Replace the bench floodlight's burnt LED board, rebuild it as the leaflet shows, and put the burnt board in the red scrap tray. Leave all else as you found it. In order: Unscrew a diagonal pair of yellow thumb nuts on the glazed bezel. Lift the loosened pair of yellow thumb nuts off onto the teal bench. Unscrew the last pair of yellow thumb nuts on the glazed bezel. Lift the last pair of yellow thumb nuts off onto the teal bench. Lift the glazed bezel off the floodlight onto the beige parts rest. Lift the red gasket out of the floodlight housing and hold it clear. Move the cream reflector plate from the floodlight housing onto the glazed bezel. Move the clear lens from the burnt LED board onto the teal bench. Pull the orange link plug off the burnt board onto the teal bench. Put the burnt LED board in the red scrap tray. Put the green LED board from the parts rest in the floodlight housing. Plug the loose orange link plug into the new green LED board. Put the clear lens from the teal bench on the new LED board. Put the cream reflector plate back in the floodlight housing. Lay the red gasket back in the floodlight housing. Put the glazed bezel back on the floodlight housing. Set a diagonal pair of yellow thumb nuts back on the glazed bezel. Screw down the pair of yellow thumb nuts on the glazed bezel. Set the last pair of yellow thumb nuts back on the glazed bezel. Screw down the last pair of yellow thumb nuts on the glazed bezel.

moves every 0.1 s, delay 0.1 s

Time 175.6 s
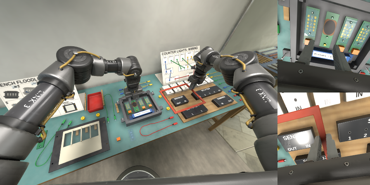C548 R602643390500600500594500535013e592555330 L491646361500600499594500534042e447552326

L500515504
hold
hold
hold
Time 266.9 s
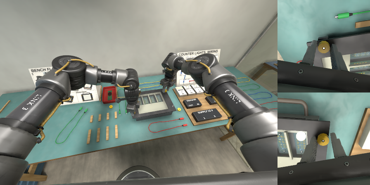C548 R554652392500600500582500557031e564560334 L490652341500600500508500600031e436558327

R500500500500441500500e500501500 L500500500499441500500e502500499
R500499500500441500500e500499501 L500500499500440500500
R500499500500440500500 L500499500500440500500e498509500
R500499500500444500489 L500500500500445500489e497506499
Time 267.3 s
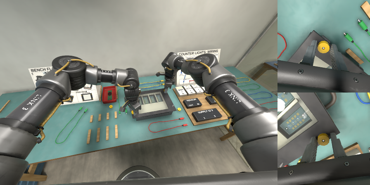C548 R554652393500600500507500600031e564559334 L490651341500600500427500569031e436558327

R500500499500466500500 L500500500500466500500
R500500500500488500500 L500500499500488500500
R500500500 L500500499500498500500
hold
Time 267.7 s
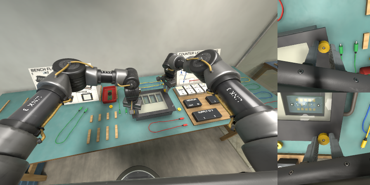C548 R554651393500600500455500589025e565556334 L490651341500600500403500522024e436560327

R500500500500501500495 L500500499500500500495
hold
hold
R500500500500525500500 L500500499500525500500
R500500500500549500500 L500500499500550500500e504487501
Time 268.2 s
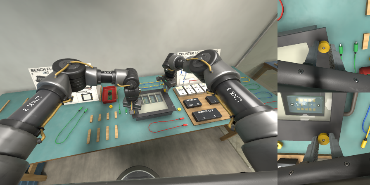C548 R554651393500600500459500591025e565556334 L490651341500600501404500526024e436560327

R500500500500559500500 L500500499499559500500
R500500500500560500500 L500500499500560500500
R500500501501560500500 L500500499500561500500e507483500
R500500501501559500500 L500500499500560501500
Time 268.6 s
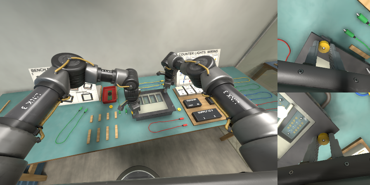C548 R554652392500600500553500585025e562563333 L490652341501600500469500595024e438553327

R500500501500560500500 L500500499500560501500
R500500501500561500500e490507499 L500500500500560500500e509484499
R500500501501560500500e504500500 L500500500500559500500
R501500501501559500500e504499500 L500500500500559500500
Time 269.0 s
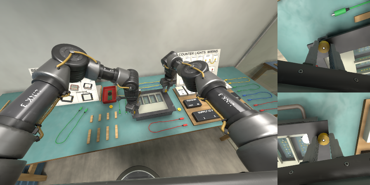C548 R554652392500600500599500511025e559566333 L490652341500600500555500584024e442546327

R501500501500559500500e500500500 L500500500500559500500
R501500501500560500500e501500500 L500500500500560500500e505493498
R501500501500560500500e501500500 L500500500501560500500e499501499
R501500501500560500500e500500500 L500500500501560500500e499501499
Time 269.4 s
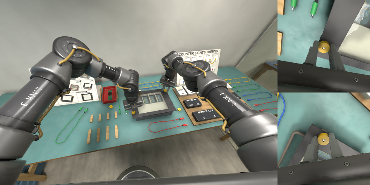C548 R553652392499600500570500429025e559566333 L490652341500600500600500509024e444543326

R501500501500559499500e501498500 L500500500500559500500e500499500
R502500501500560500500e501499501 L500500500500560500500e500500499
R502500500500560500500e501500500 L500500500500560500500e501499499
R502500500500561500500e501500501 L500500500500560500500e501500499
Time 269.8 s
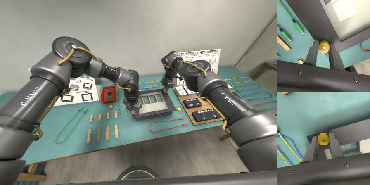C548 R553652393499600500501500400025e559566333 L490652341500600500578500437024e444543326

R502500500500560500500e500500501 L500500500500560500500e499502499
R501500500500560500500e499500500 L501500500500560500500e499501499
R500500501500560500500e498500500 L501500500500561500500e500500500
R500500501500555500500e501498500 L501500500500557500500e501498499
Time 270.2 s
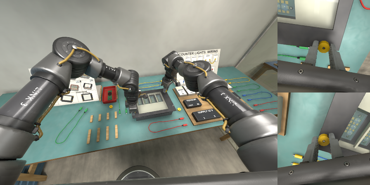C548 R554652392500600500422500438024e560566333 L490652341500600500499500400024e444543326

R500500501500535500500 L500500500500535500500
R501500501500514500500e501499500 L500500500500513500500
L500500500500503500500
hold
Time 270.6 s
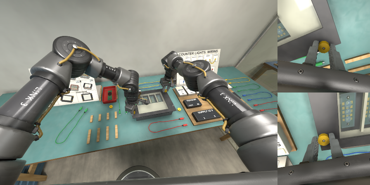C548 R553652393500600500403500474025e560565333 L490652341500600500459500409025e445542326

R501500500500503500500 L500500500500503500500
R501500500500515500500 L500500500500515500500e497503501
R501500501500526500500e498501500 L500500500500526500500e497504502
R501500501500520500500 L500500500500520500500
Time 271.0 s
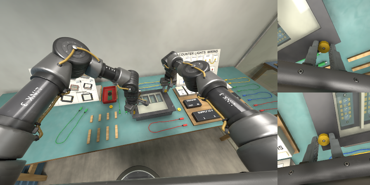C548 R553652392500600500401500488025e559566333 L490652341500600500446500416025e444543326

R501500500
hold
hold
R501500500500515499500e499500500 L501500499500515500500
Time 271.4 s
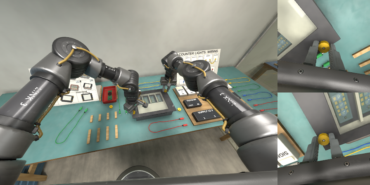C548 R553652393499600500400499501025e559566333 L490652341500600500436500423024e444543326

R501500500500527499500 L501500499500527500500
R501500500501519500500 L500499500500520500500
R501500499500507500500 L499499500500507500500
R501500499500502500500e501500500
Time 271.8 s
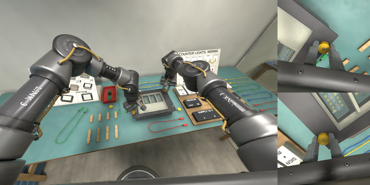C548 R554651393500600501403500525024e559566333 L490651341500600500419500442023e446541326

Re503499500
Re503499500
hold
hold
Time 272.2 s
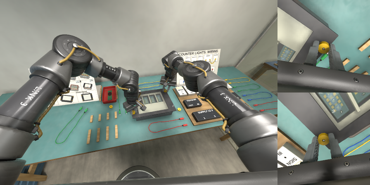C548 R553652393500600500404500526024e559566333 L490652341500600500418500442023e445541325

R501500499500500500517 L499499501500500500517
hold
hold
L501500499
R499499500 L501499499
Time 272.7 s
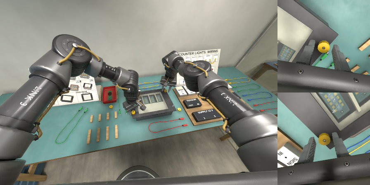C548 R554652392500600500404500526041e560566333 L490652341500600500418500442040e445541326

R499494500e503495501 L500494500
R500488500e510488502 L499488500500499500500
R501482498500497500500e520481502 L496482501500493500500
R503480494500491500500e528478502 L491479504500484501500
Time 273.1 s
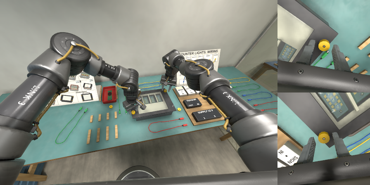C548 R554649392500600500403500526041e564561333 L490648341500600500419500441040e444538325

R509485486500479500500e541477500 L482484509500469501500
R514492480500467500500e548479497 L474494512500456500500
R516498477499460500500e546483493 L471500514500450499500
R516500475499459500500 L470501515500449500500
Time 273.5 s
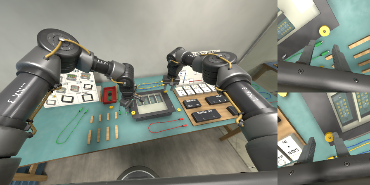C548 R557645388500600501400500496041e578556333 L483645345500600500451500413040e436538326

R515499475499459500500 L469499515500449500500
R516498475500458500500 L469499515500448500500
R517500474500458500500 L470501513500448500500
R517500475499459500500 L471500514500449500500
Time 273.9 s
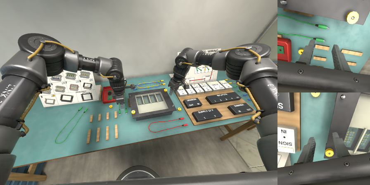C548 R564642377500600501421501438041e594547329 L469642351500600500526500403040e423541325

R516500475499459500500 L470500515500449500500
R516501476500459500500 L470501515500449501500
R516504475500458500500 L470502514500448501500e484508497
R516510476499461500500 L472505514500450500500
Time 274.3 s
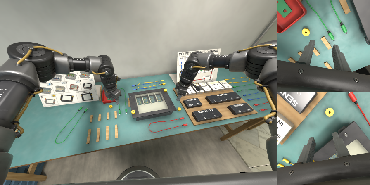C548 R572642366500600501472501404041e606543324 L456642357500600500586500450040e413546324

R512519482499470500500 L474516512500455500500
R507528489500481500500 L479527510500464500500
R503527496500491500500 L488529507500479500500
R501521499 L496526503
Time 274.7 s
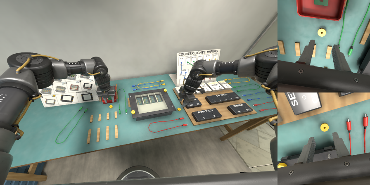C548 R577651358500600500518500402041e611546322 L445649363500600499599500514040e408554323

R500511499 L500515500
hold
hold
hold
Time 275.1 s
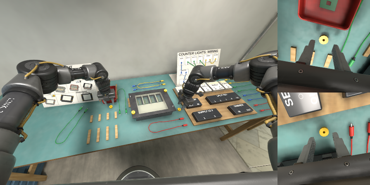C548 R577657358500600500520500402041e611550322 L444657363500600499598500520040e408560323

R500511501e501514500 L500511500
R500521501e501525500 L500521500
R501523500 L501523499
R501519500 L501519500
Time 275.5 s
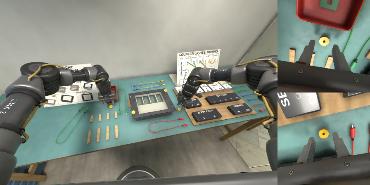C548 R577662358500600500520500402041e611557322 L444662363500600499598500520040e410564323

R500513499 L500514500
R499509499 L499509499
L500504500
hold
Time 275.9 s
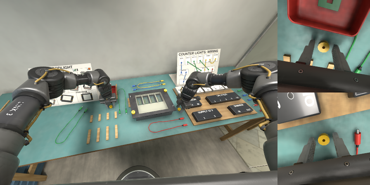C548 R577668358500600500520500402041e610560322 L444667363500600499598500520040e411567323

L500500500
R500500500500500500479 L500500499500500500479
hold
hold
